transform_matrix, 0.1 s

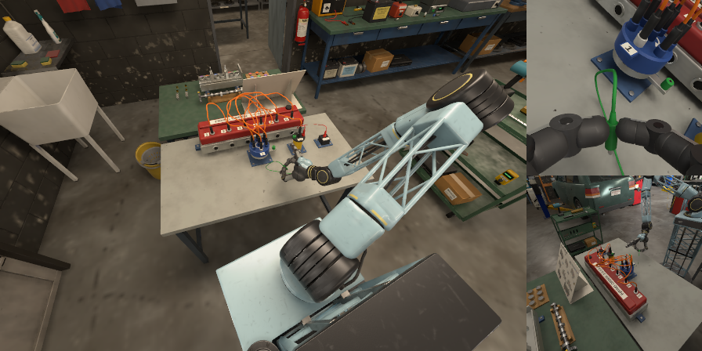R 558 -235 130, 81 26 -53, 48 -80 34, 5, tips 0 -17 158, 30 116 164, 0 11 161, -30 119 162. Base. Camera 6 170 975, 53 -27 -81, -45 -89 0
matrix: 0.342 0.484 0.806 0.558 0.536 -0.805 0.256 -0.235 0.772 0.344 -0.534 0.130; gripper: 0.005; thumb: 0.000 -0.017 0.158; index: 0.030 0.116 0.164; middle: 0.000 0.011 0.161; ring: -0.030 0.119 0.162
base: 0.000 0.000 0.000

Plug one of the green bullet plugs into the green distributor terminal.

matrix: 0.243 0.515 0.822 0.592 0.461 -0.807 0.369 -0.239 0.853 0.289 -0.434 0.130; gripper: 0.000; thumb: 0.000 -0.013 0.156; middle: 0.000 0.006 0.158; ring: -0.030 0.120 0.161
